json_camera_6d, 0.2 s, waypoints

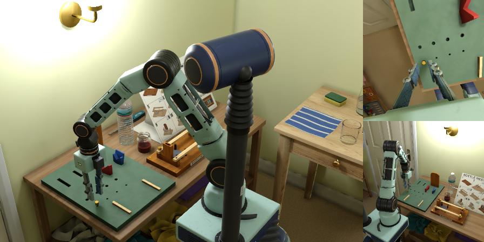R -309 251 1657, 0 85 53, 62 -42 66, 30. Base. Camera 1964, 0 -85 -53
{"arm": {"position": [-0.309, 0.251, 1.657], "rotation": [-0.783, -0.331, 0.527, 0.622, -0.418, 0.662], "gripper": 0.030}, "base": [0.000, 0.000, 0.000]}

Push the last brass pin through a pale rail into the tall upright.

{"arm": {"position": [-0.308, 0.254, 1.660], "rotation": [-0.783, -0.333, 0.525, 0.622, -0.415, 0.664], "gripper": 0.030}, "base": [0.000, 0.000, 0.000]}
